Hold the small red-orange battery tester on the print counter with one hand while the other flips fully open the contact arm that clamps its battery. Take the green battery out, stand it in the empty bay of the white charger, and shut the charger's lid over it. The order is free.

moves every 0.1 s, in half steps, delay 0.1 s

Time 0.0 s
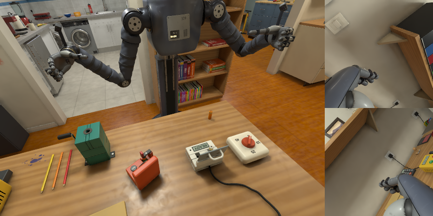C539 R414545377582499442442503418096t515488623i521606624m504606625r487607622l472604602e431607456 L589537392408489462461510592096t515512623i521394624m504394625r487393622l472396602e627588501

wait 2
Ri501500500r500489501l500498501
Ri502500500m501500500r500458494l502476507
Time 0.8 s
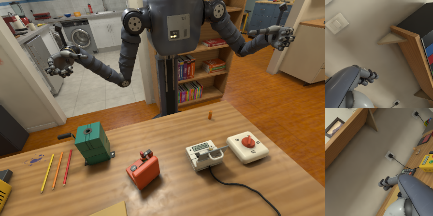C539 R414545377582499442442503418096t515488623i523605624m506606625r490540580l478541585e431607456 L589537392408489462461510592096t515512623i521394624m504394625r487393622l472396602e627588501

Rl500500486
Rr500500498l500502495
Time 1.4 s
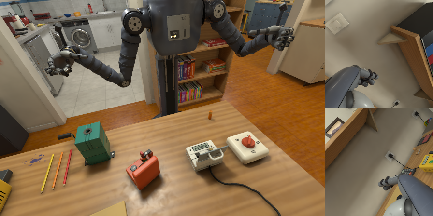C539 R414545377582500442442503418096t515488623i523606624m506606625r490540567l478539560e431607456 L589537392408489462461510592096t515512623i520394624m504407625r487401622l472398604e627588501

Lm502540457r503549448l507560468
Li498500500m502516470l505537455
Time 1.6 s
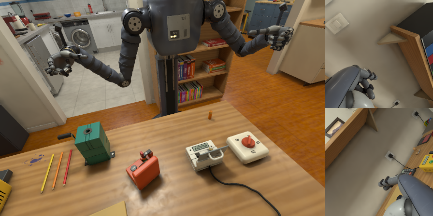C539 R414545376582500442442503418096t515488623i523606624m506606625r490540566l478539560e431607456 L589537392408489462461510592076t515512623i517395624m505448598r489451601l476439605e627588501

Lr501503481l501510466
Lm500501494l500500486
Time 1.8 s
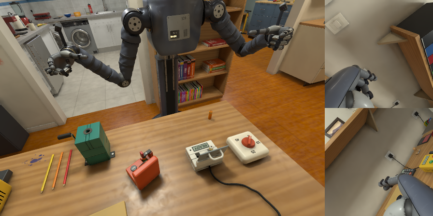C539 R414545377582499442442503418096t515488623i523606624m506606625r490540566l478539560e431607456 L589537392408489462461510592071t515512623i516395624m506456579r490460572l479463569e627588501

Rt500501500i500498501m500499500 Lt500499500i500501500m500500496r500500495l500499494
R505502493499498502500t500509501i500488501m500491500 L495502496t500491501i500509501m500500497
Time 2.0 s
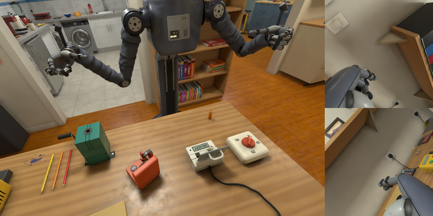C539 R414545377582499442442503418096t515488623i523605624m506606625r490540566l478539560e431607456 L589537392408489462461510592072t515512623i515395624m506457576r490460570l478462562e627588501

R511508483499494504500t500512501i500486501m500488500 L485506490501500498500t500486501i500512501
R518514471500490504500t500514501i501489500m500488500 L474510484501498496500t500485501i500515501
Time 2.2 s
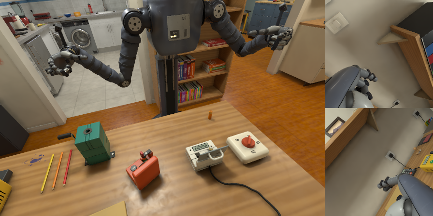C539 R415546376582500443443502418091t515493624i523597626m506601625r490540566l478539560e431607456 L588537391408489462461510592063t515506624i515401625m506456575r490460567l479461560e627588500

R523518462500488506500t500510500i501490499m500488500 L468514479504498495500t500487500i500514500
R532522452498484510500t500508500i500489500m500488500 L459518473505500493500t500487500i500513500
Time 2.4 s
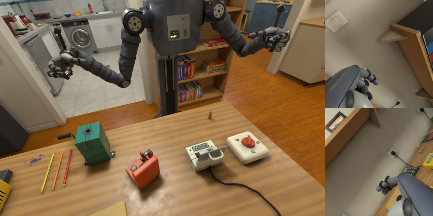C539 R417548372585502447447501415075t515502624i524590626m506593625r490540566l478539560e431607455 L585538389408491461461510591048t515497624i515411625m506456575r490460566l479461560e627587499

R539526444497480514500t500508500i500488500m500488500 L450520468505500491500t500487500i500512500
R546528438498478516500t500511500i500495500m500489500 L444524463506500490500t500488500i500512500
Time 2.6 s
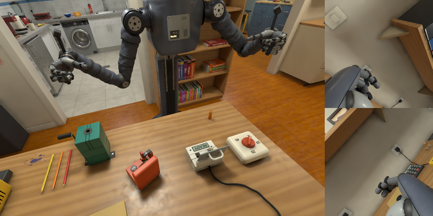C539 R421550367588505453453498412062t515507624i524583625m506585625r490540566l478539560e431606453 L580541386408494462461510592036t515489624i515419625m506456575r490460566l479461560e628586496

R551528436497478518500t500510500i500495500m500495500 L440526462509500488500t500490500i500512500
R553528437496478520500t500503500i500497500m500496500 L439526459510502487500t500491500i500505500
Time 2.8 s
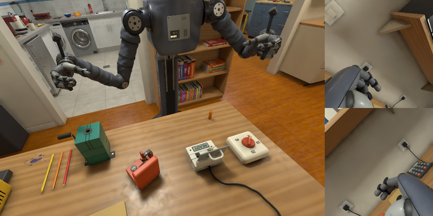C539 R426554360591510460461495408050t515514624i524578625m506578625r490540566l478539560e430606449 L574544382408499462462509592025t515481624i516427625m506456574r490460566l479461560e628587491

R556528438498476523500t500503500 L439524459510504485500t500493500i500504500
R558528439497476525500t500503500i500498500m500497500l501500499e491484451 L439526457511506483500t500497500i500503500
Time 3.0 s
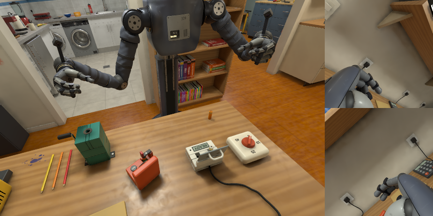C539 R434558352594519471472490405045t515516625i524576625m506576625r490540566l478539560e428603443 L565547376407507463464507593017t515475625i516431625m506456574r490460566l479461560e624589481

R559528442496476526500t501513498i499494499m500493498r500500497l501500497 L439526457509506482500i500502500
R559528442495476528500t500503500i500498500m500498500r500500499l501500500 L439526459509506482500t501491498i501510498m500500498r500499498l500500499
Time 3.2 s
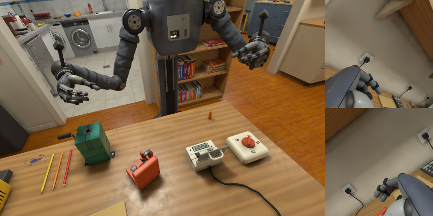C539 R439560348594525477480487403041t515518624i524575625m506575625r490540566l479539559e428602440 L561550373407512465466506594015t515474624i516432625m506456574r490460566l479461560e623589477

R560528444495476530500t500497500i500502500m500502500r500500501l500500501 L439524459510508480500t500499500i500501500m500500499r500499500l501500500
R562528447494476532500 L439524459509510478500t500492498i500508498m500500499r500500499l500500499
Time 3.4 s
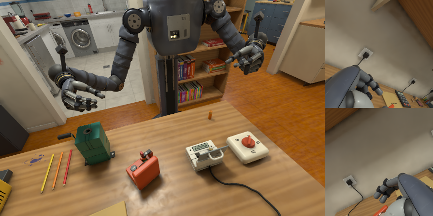C539 R445564342593535485491483402034t515523624i523572625m506572625r490540565l479539559e426600434 L554553369407519468469505595008t516470624i516437625m506456573r490460565l478461559e620590470

R562528445493474534500t500497500 L439524459509510478500t499503501i499496501m500500501r500500501l500500501
R562530447493474536500 L438524456508510475500
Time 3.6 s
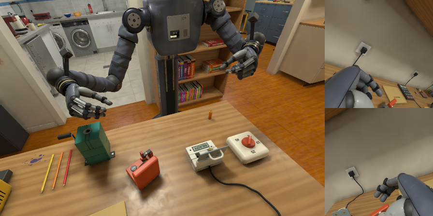C539 R452567336589545493502481402042t515519624i524575625m506575625r490540566l479539560e425597429 L547556364408528473473504596006t515468623i516439624m506456573r490460565l479461559e617588463

R560532450492476538500 L438524456506510472500
R557530453492476538500 L437524458506510472500
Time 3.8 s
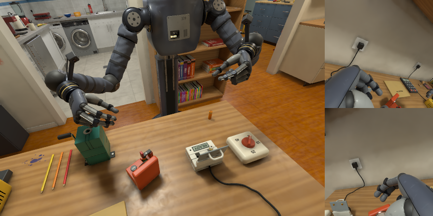C539 R459571331582557500515479403042t515519624i524576625m506575625r490540566l479539560e424593422 L540559359410537477477504597011t515471624i516435625m506456574r490460566l479461560e614586455

R552530454491476539500 L437524458505510472500
R549530457491476539500 L437522458503510469500l500500499
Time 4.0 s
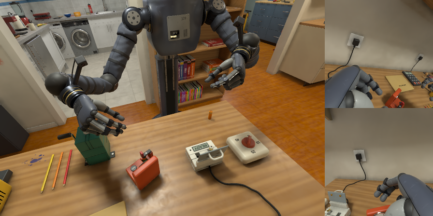C539 R464575326573568506527479406042t515519624i524576625m506575625r490540566l479539560e425589416 L534562355414547482482504598012t515472625i515434625m506456574r490460566l479461560e611583447

R546530458491476539500 L437524458504508467500
R541530460491478539500 L434524459503508465500
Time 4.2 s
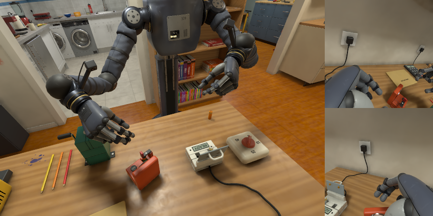C539 R469579322561578510539481410042t515519624i524576625m506575625r490540566l479539560e426584410 L527565350419557486486504599012t515472625i515434625m506456574r490460566l478461560e606579440

R539530461491478539500 L434522459501508464500
R533528464491480539500 L439520463499508465500
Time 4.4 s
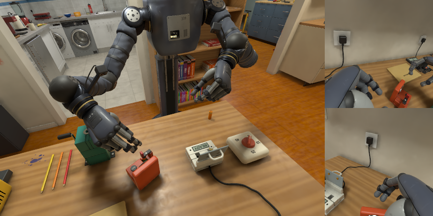C539 R474584316545589513551486415042t515519624i524576625m506575625r490540566l479539560e430578401 L518569345429570490491505599012t515472625i515434625m506456574r490460566l478461559e598572430

R528526466492482538500 L447520466497506469500
R522522472494484532500 L453518471498504473500
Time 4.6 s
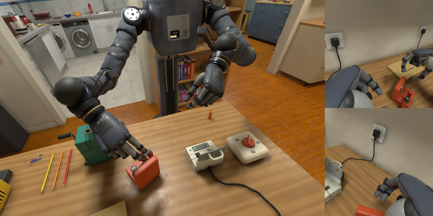C539 R476586313534593513557490419042t515519624i524576625m506575625r490540566l479539560e431575399 L514571342436576491494506600012t515472625i515434625m506456574r490460566l478461559e595570427

R517518479494488526500 L462512477498502478500
R513514484496490520500 L470510484498502482500e470468478
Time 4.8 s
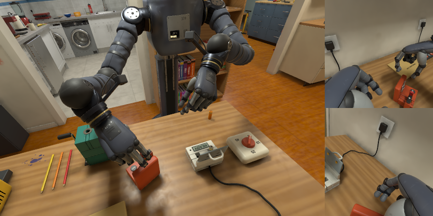C539 R477589310523597513563495422042t515519624i524576625m506575625r490540566l479539560e435572395 L509573339443582492496507600012t515472625i515434625m506456574r490460566l478461559e589566423

R509510488497494514500 L478506489497502486500e483470483
R507504494497496507500 L488504493e492480488
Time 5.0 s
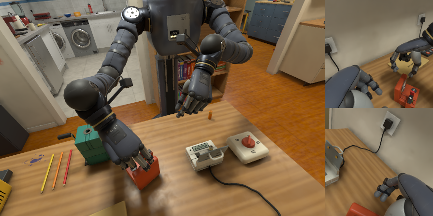C539 R478590309516598512566499424042t515519624i524576625m506575625r490540566l479539560e437570393 L507574337448585492497508600012t515472625i515434625m506456574r490460566l478461559e586563421

R503502499499498504500 L497502497499500497500
hold
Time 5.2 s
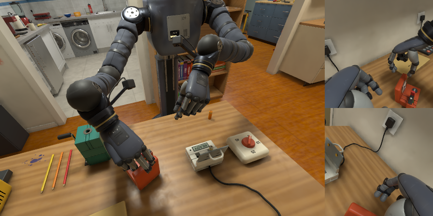C539 R479591308513598511566500425042t515519624i524576625m506575625r490540566l479539560e438569392 L506575336450586491498509600012t515472625i515434625m506456574r490460566l478461559e585561419

hold
R498502499t500501500
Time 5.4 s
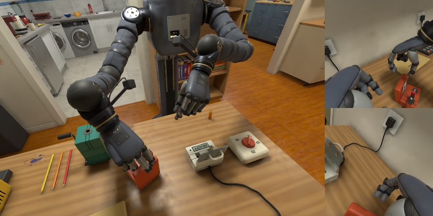C539 R479591308513599511566500425042t515519624i524576625m506575625r490540566l479539560e438569392 L506574336450586491498509600012t515472625i515434625m506456574r490460566l478461559e585560419

R494520498t500503500i500499500m500499500
R491542496500502500500t501514498i500494499m500494499r500500498l500500498
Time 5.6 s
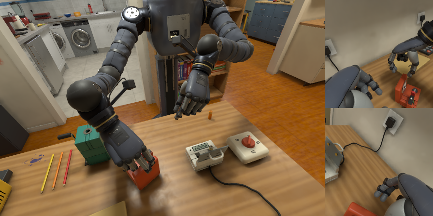C539 R478591308513599511566500425041t515519624i524576625m506575625r490540566l479539560e438569392 L506574336450586491498509600012t515472625i515434625m506456574r490460566l478461559e585560419

R493552497t500503500i500499500m500499500r500500499l500500499
R496552499t501513497i499493499m500494498r500500498l500500499
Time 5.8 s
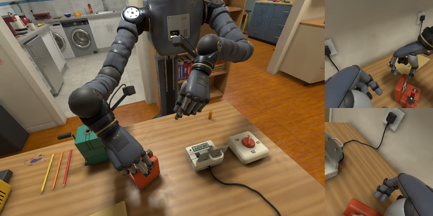C539 R477597308513599511566500425031t516526623i524572625m506572624r490540565l479539559e438570393 L506574336450586491498509600012t515472625i515434625m506456574r490460566l478461559e585560419

R498546499t499494501i500500501m500501501r500500501l500500501
R500538500
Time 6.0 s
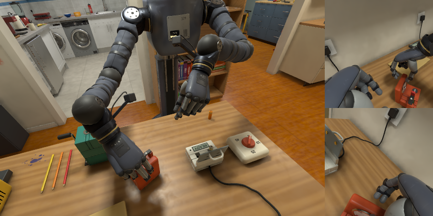C539 R477602307513598512566500425026t516530623i523570625m506570624r490540565l479539559e438572394 L506574336450586491498509600012t515472625i515434625m506456574r490460566l478461559e585560419

R502522501
hold
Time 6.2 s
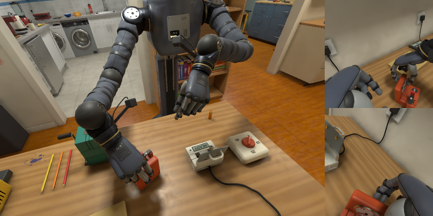C539 R477606307513598511566500425034t515523624i523572626m506572625r490540566l478539559e438573394 L506574336450586491498509600012t515472625i515434625m506456574r490460566l478461559e585561419

R500500500
R500498500
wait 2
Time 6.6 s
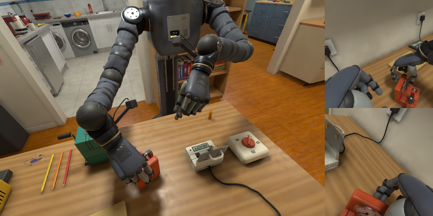C539 R477606307513599511566500425036t515521624i523572626m506572625r490540566l478539559e439573394 L506574336450586491498509600012t515472625i515434625m506456574r490460566l478461559e585561419

Rt500505500i500494500m500495500
hold
Rt500505500i500494500m500495500
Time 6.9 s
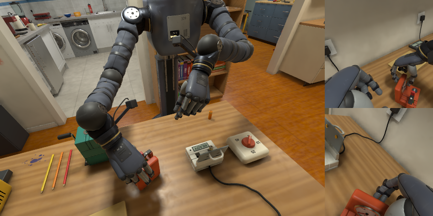C539 R477606307513599511566500425031t515524624i524569626m506570625r490540566l478539559e439573394 L506574336450586491498509600012t515472625i515434625m506456574r490460566l478461559e585561419

Rt500504500i500494500m500495500
Rt500504500i500494500m500495500
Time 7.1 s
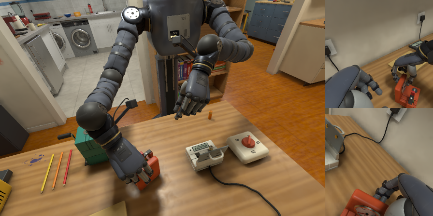C539 R477606307513599511566500425026t515526624i524566626m506568625r490540566l478539559e439573394 L506574336450586491498509600012t515472625i515434625m506456574r490460566l478461559e585561419

Rt500504500i500498500m500495500
Rt500499500i500500499m500495500
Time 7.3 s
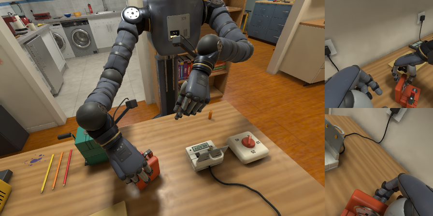C539 R477606307513599511566500425021t515528624i524563626m506564626r490540566l478539559e439573394 L506574336450586491498509600012t515472625i515434625m506456574r490460566l478461559e585561419

Rt501504499i499495499m500498499
Rt501515496i499489497m500494497r500500498l501500498
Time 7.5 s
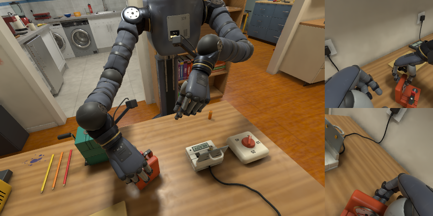C539 R477606307513599511566500425020t515528625i524563626m506562626r490540566l478539559e439573394 L506574336450586491498509600012t515472625i515434625m506456574r490460566l478461559e585561419

Rt502524492i498486496m500490495r500500497
R501490503500502500500t503526491i498486495m500489495l501500497 L497504501
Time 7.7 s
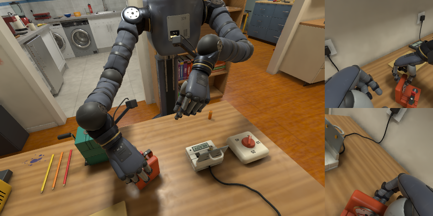C539 R477606307513599511566500425018t515529624i524561626m506562625r490540565l479539558e439573394 L506574336450586491498509600012t515472625i515434625m506456574r490460566l478461559e585561419

R504472506500506500500t503526490i498486495m499489495r500500497 L496510500e501496498
R508466512500516500500r500500497l501500498 L494518500e503492497
